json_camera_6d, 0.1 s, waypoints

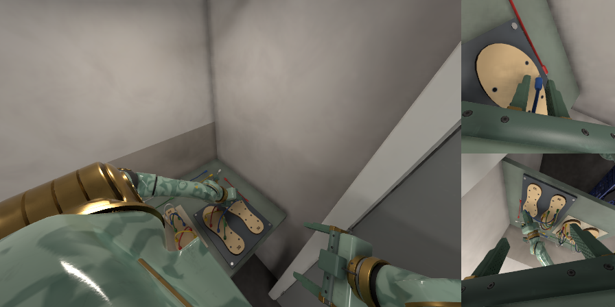R 175 227 359, -31 23 92, -37 86 -34, 100. L 30 225 758, 55 36 75, 83 -34 -44, 26. Base. Head 46 39. Camera 708, 0 -78 -63
{"right": {"position": [0.175, 0.227, 0.359], "rotation": [0.875, 0.448, 0.182, -0.372, 0.864, -0.339], "gripper": 0.100}, "left": {"position": [0.030, 0.225, 0.758], "rotation": [-0.096, -0.868, 0.487, 0.828, -0.341, -0.445], "gripper": 0.026}, "base": [0.000, 0.000, 0.000], "head": [0.799, 0.682]}

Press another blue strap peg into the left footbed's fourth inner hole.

{"right": {"position": [0.175, 0.226, 0.359], "rotation": [0.871, 0.454, 0.186, -0.377, 0.862, -0.340], "gripper": 0.100}, "left": {"position": [0.033, 0.228, 0.761], "rotation": [-0.096, -0.868, 0.487, 0.828, -0.341, -0.445], "gripper": 0.026}, "base": [0.000, 0.000, 0.001], "head": [0.787, 0.685]}
